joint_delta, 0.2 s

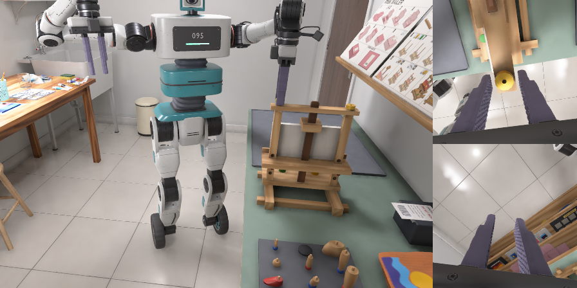R joints 146 88 -107 121 -70 113 -157, 314 -393 1145, 13 3 -99, -25 97 0, 30. L joints 104 12 -92 44 -80 101 96, 604 138 1097, 0 -1 -100, 89 -46 0, 40. Torso joints 395. Base. Camera 1403 -365 1379, -84 31 -44, 33 94 3

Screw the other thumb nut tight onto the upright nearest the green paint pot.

R500500500500500500500500 L514502465506532485780500 B500500500
